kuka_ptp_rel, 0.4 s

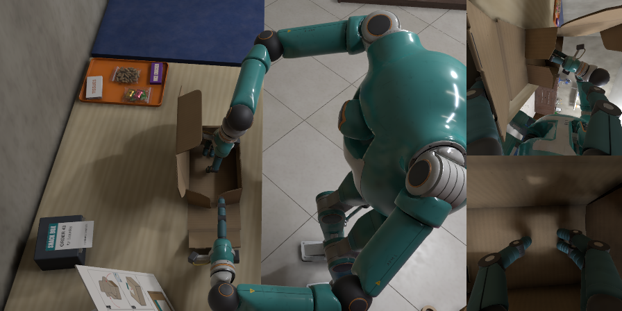R joints 79 34 -65 96 -131 90 -16, 533 -55 22, 35 -7 -93, -1 -100 7, 40, tips 0 -29 146, 12 28 147, -12 28 147. L joints 42 38 -3 72 -69 90 -83, 509 186 83, -1 -96 -26, -2 -26 96, 126, tips 0 70 145, 12 -76 144, -12 -76 144. Torso joints 451. Base. Camera 552 753 1171, -7 -58 -81, -100 5 4

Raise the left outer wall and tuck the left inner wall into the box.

R: PTP_REL {A1 -0.07, A2 -0.01, A3 -0.03, A4 0.00, A5 -0.02, A6 -0.04, A7 0.02}
R: GRIP(50.9)
L: PTP_REL {A1 -0.73, A2 -1.31, A3 0.80, A4 -0.13, A5 1.78, A6 0.01, A7 -0.62}
L: GRIP(124.0)
L: SET_index({index_x 0.0, index_y 9.0, index_z 2.8})
L: SET_middle({middle_x 0.0, middle_y 4.5, middle_z 2.3})
